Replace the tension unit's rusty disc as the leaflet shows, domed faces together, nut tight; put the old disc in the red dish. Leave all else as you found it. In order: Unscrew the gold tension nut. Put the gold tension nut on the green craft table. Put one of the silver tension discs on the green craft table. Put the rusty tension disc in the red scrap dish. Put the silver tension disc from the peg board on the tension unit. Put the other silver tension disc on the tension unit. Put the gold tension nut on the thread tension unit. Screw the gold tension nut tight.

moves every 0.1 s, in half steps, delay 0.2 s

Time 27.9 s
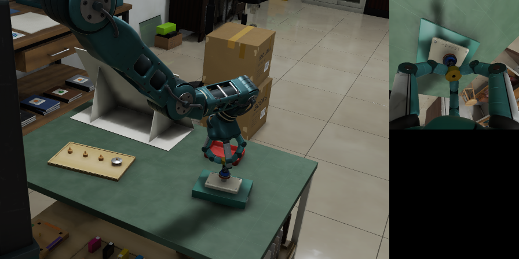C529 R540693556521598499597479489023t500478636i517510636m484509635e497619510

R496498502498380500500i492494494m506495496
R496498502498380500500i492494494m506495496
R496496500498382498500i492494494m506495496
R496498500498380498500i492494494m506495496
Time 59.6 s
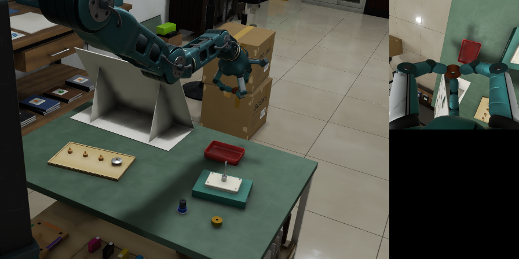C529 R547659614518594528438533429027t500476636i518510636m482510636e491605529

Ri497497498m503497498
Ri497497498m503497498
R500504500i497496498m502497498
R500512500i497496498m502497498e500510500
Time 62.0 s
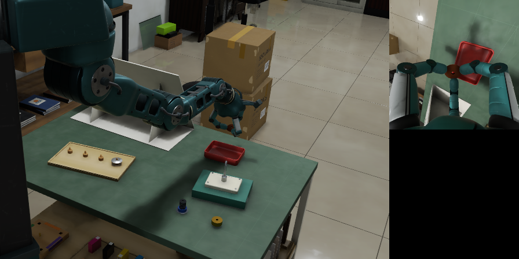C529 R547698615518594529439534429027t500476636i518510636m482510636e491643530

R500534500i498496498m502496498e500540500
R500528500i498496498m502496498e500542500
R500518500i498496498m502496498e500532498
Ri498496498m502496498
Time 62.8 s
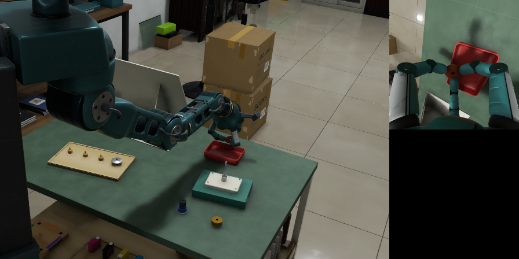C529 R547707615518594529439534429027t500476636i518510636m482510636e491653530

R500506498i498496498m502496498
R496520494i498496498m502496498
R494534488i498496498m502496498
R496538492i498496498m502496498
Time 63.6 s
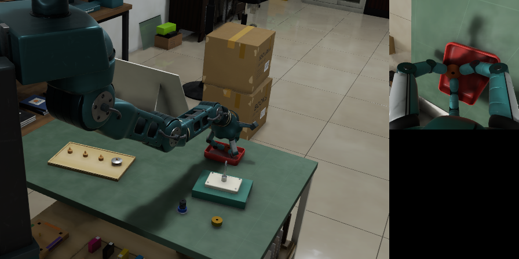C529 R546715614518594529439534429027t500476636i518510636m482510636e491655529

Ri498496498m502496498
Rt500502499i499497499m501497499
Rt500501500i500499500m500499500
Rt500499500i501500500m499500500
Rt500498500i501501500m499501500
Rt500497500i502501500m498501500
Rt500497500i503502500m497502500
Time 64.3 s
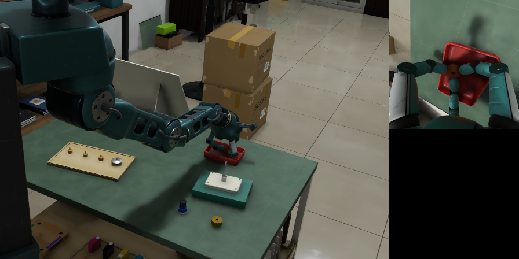C529 R546715614518594529439534429029t500475636i519511636m481511636e491655529

Rt500497500i505503500m495503500
Rt500499500
hold
hold
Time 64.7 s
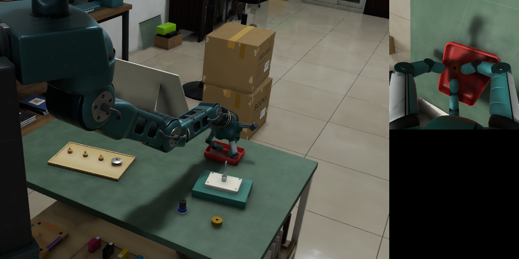C529 R546715614518594529439534429038t500472636i523513636m477513636e491655529

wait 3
R500494500
R500484500e500482502
R500472500e500466502
R500458500e500458502
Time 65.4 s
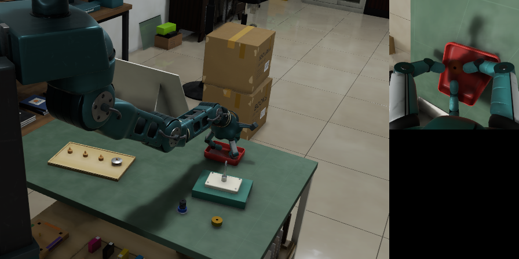C529 R546714614518594529439534429039t500472636i524514636m476514636e491654529

R500454498e500460498
R500444500e498460498
R500450500e500460500
R500458500e500458500
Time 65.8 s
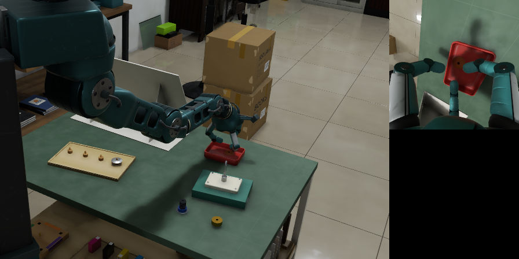C529 R546705614518594529439534429039t500472636i524514636m476514636e491645528

R500460500e500458500
R500456500e500458500
R500456498e500458500
R500456498e500456500
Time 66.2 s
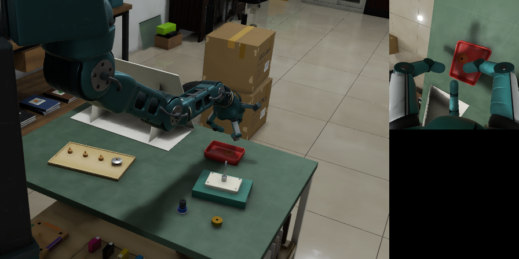C529 R546695614518594529439534429039t500472636i524514636m476514636e491636528

R500458500e500454502
R500458500e500456502
R500458500e500456500
R500458500e500456500
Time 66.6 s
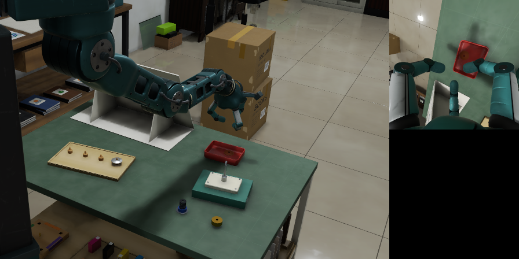C529 R546684614518594529439534429039t500472636i524514636m476514636e491626528

R500456500e500456500
R500456500e500456500
R500458500e500456500
R500458500e500456500
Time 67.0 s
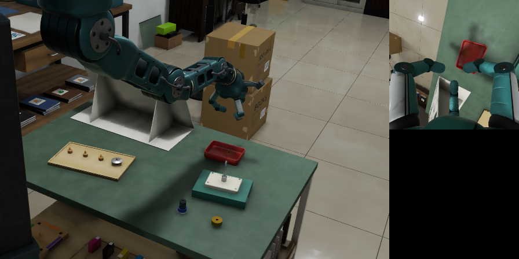C529 R546676614518594529439534429039t500472636i524514636m476514636e491617528

R500462500e500456502
R500472500e502456502
R500484500e502472502
hold
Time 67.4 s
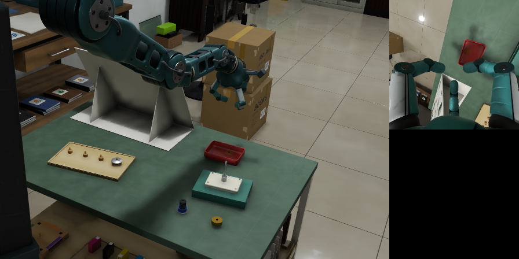C529 R546668614518594529439534429039t500472636i524514636m476514636e491607529

hold
R474506492496500502500
R446512483494500504500
R420522475492500504500
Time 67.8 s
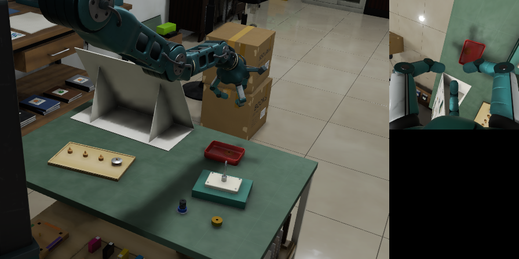C529 R546666614518594529439534429039t500472636i524514636m476514636e490608528

R405526470490502506500
R399530468490502508500
R399532468490502508500
R399534466488502508500
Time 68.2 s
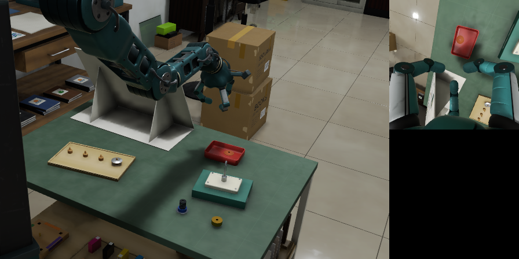C529 R528671608514596523437527427039t500472636i524514636m476514636e478621521

R399532468488500508500
R399534468488494506500
R399534468490488506500
R401534468490480504500
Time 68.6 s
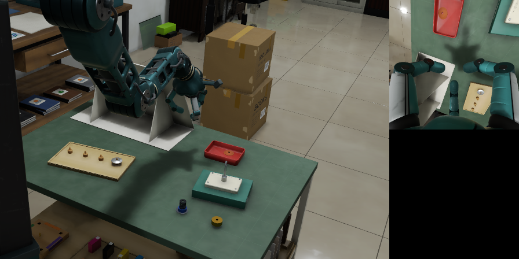C529 R502680600509599514436517425039t500472636i524514636m476514636e468629515

R401536466490472504500
R401538466488468504500
R401536468490468504500
R401536470490468506500
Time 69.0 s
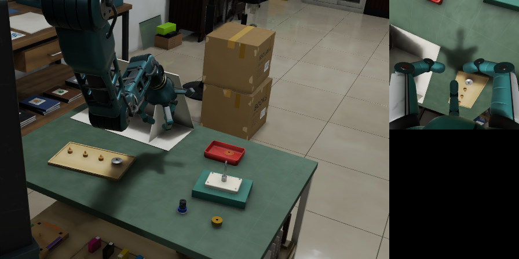C529 R483687593505599509449510415039t500472636i524514636m476514636e460634507

R401538468490470506500
R414536472492474504500
R432536479494478502500
R462540487496488502500
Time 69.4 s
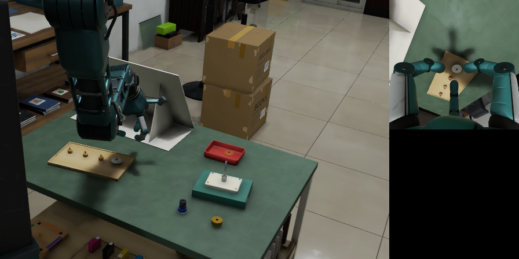C529 R462695586501600502470502405039t500472636i524514636m476514636e454637502

R486542494498496502500
R498526498
hold
hold
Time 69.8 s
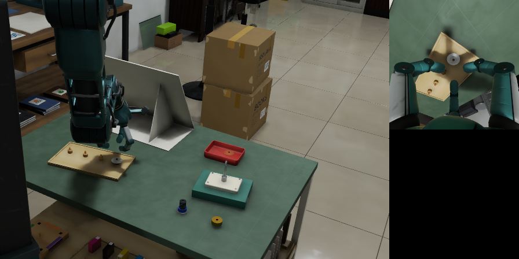C529 R455703584501600499477500403039t500472636i524514636m476514636e453637501

R500500500
hold
R500502500t500498500i502501500m498501500
R504516500
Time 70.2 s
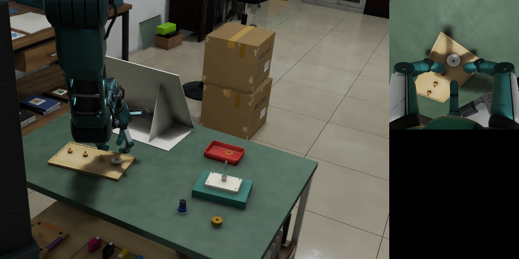C529 R455703584500600500477500403039t500472636i524514636m476514636e453637501

R506534500m498501500
R504542500
R502542500
R500534500
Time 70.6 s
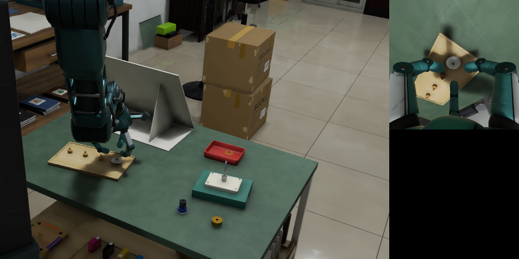C529 R455708584500600499477500403043t500470636i526515637m474515636e453636503

R500522500
R500510500
hold
hold
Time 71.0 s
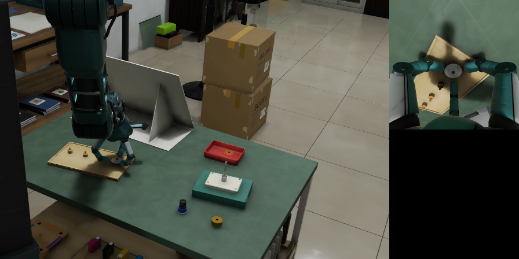C529 R455715584500600500477500403043t500470636i526515637m474515637e453636504

hold
Rt500506500i495497500m505497500
Ri491495500m509495500
Rt500505500i496497500m506497500
Rt500503500i495497500m505497500
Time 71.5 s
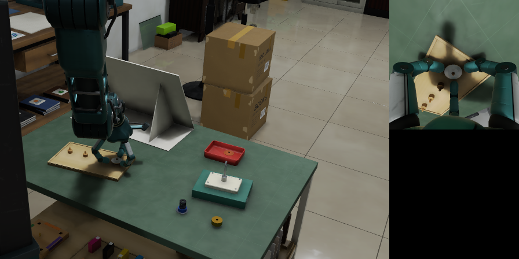C529 R455715584500600500477500403038t500473636i524514637m476514637e453636504

Rt500498500i499499499m501500499
Rt500499499i496498498m503498498
Rt500501498i495497497m504497497
Rt500501499i497498498m503498498
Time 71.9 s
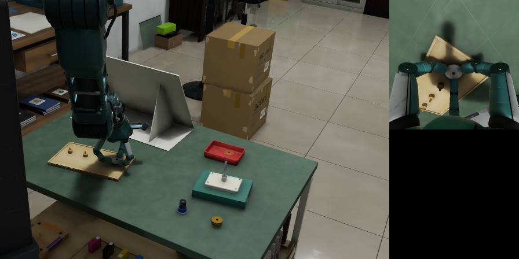C529 R455714584500600500477500403029t500475636i519511636m481511636e453636504

Rt500502500i497498499m503498499
hold
R500498500
R500496500
R500490500
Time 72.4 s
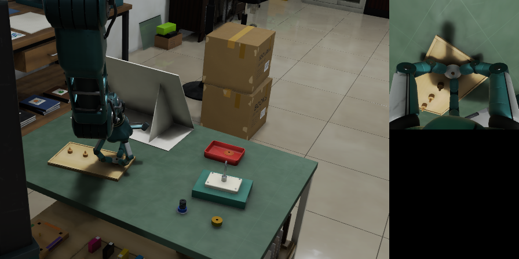C529 R455714584500600500477500403027t500475636i518510636m482510636e453636504

R500484500
R500476500
R500472500
R500478500
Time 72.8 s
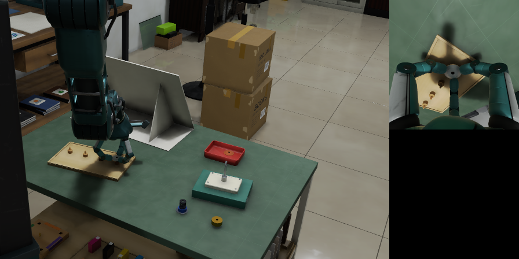C529 R455710584500600500477500403027t500475636i518510636m482510636e453636503

R500490500
hold
hold
R520482494500506500500
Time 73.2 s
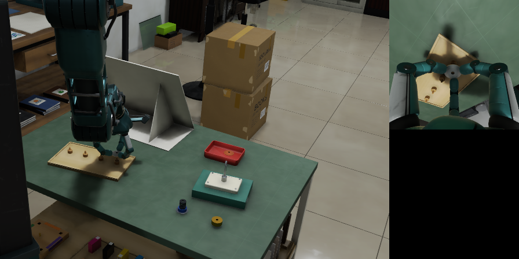C529 R455708584500600500477500403027t500475636i518510636m482510636e453636502

R542462487500514500500
R562444477500524500500
R577434473500528500500
R585432472500530500500t500502499i496498498m504498498
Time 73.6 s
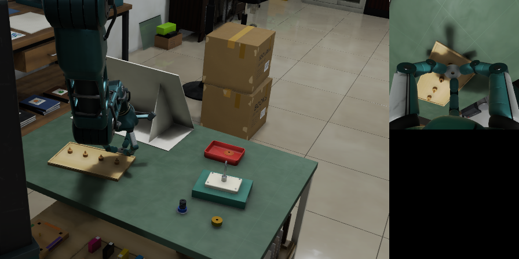C529 R465699580500600500465500406027t500475636i518510636m482510636e455638499

R589438470498532500500i496498497m505497497
R593456470498534500500
R597474470498536500500
R599490468498538498500
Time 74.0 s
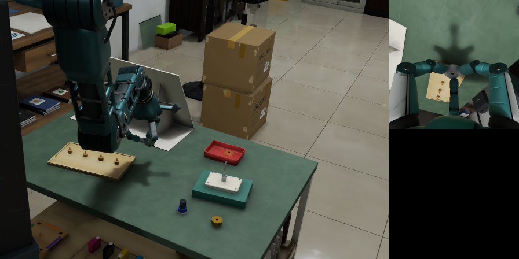C529 R485688574499600500443500418027t500475636i518510636m482510636e460639496

R599500468500538498500i497499498m503498498
R601504466500536500500i497498498
R601504466500536500500
R601504466498538498500
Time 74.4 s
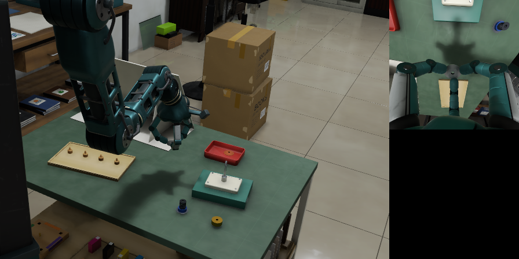C529 R506688567499600500423499436027t500475636i518510636m482510636e466638495

R599506468498536498500i496498498m504498498
R599504468500536498500
R595504470500534498500
R577502473500528498500
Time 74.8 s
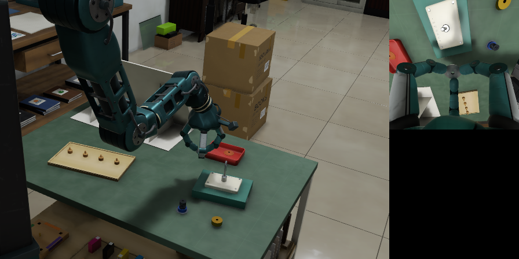C529 R525689560499600500410499457027t500475636i518510636m482510636e474636498

R554502481500520498500
R528500491500510498500
Ri497499498m503498498
hold
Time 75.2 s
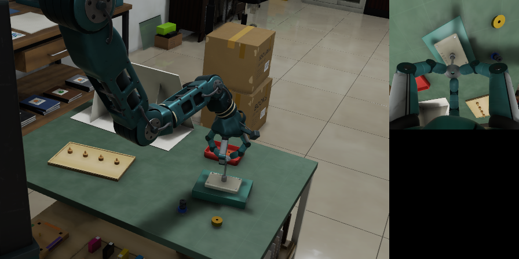C529 R538689556500600500404500472027t500475636i518510636m482510636e480633500

hold
hold
hold
R500508500
R500516500
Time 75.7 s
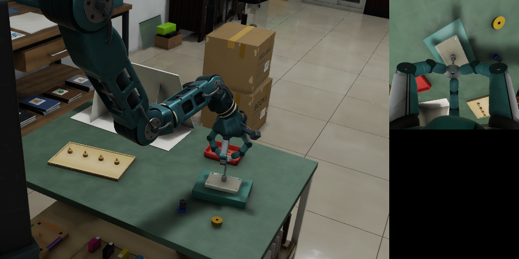C529 R538689556500600500404500472027t500475636i518510636m482510636e479633500

R500518500
R500514500
R500508500
hold
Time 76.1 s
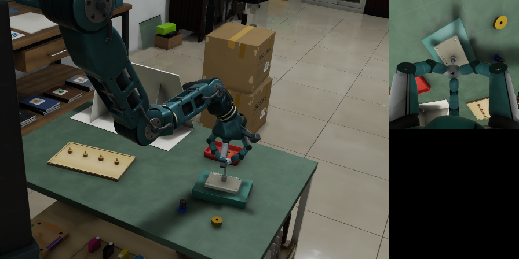C529 R538693556500600500404500471027t500475636i518510636m482510636e479633500

hold
R500516500
R500534500
R500544498
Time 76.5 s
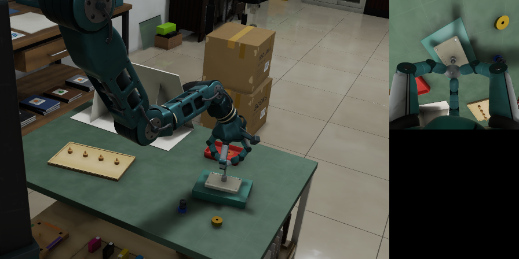C529 R538694556500600500404500471027t500475636i518510636m482510636e479633500

R500542500
R500534500
R500522500
R500510500
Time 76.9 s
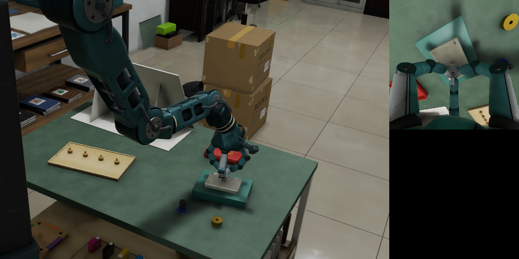C529 R538703556500600500404500472027t500475636i518510636m482510636e480633501

hold
hold
Rt500501499i498499499
Rt500501500i499500500m501500500
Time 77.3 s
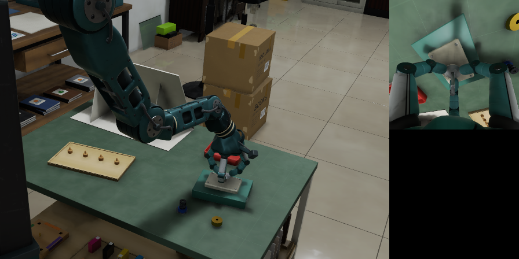C529 R538704556500600500404500472027t500475636i518510636m482510636e480633501

Rt500499500i501500500m499500500
Rt500498500i501501500m499501500
Rt500497500i502501500m498501500
Rt500497500i503502500m497502500
Rt500494500i507504500m493504500
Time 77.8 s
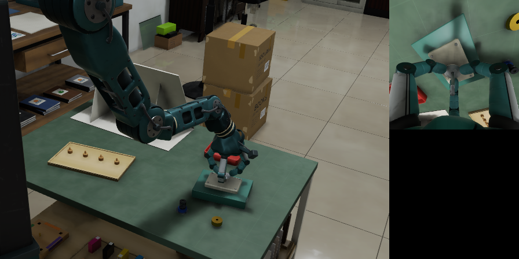C529 R538704556500600500404500472030t500474636i519511636m481511636e480633501

Rt500497500
R500496498i505503500
R500476500
R500454500
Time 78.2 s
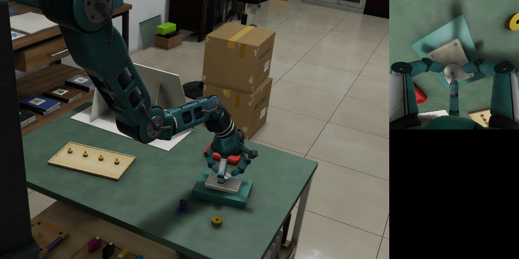C529 R538704556500600500404500472043t500469636i525515636m475515636e480633501

R498436498
R492428494
R470444475
R449468455
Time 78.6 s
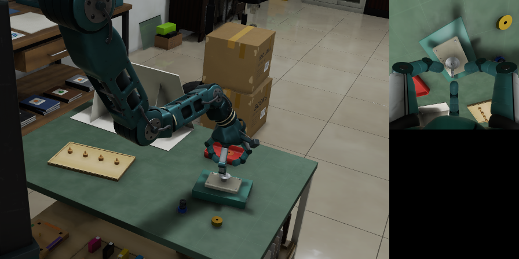C529 R537691556500600500404500472044t500470636i526515636m474515636e479634499

R433492443
R427508439
R431530441
R439550447
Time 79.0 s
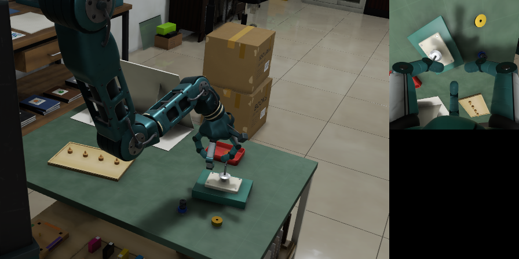C529 R524688545501600501404501471044t500470636i526515636m474515636e468640487

R447564455
R453568461
R461560467
R472542477
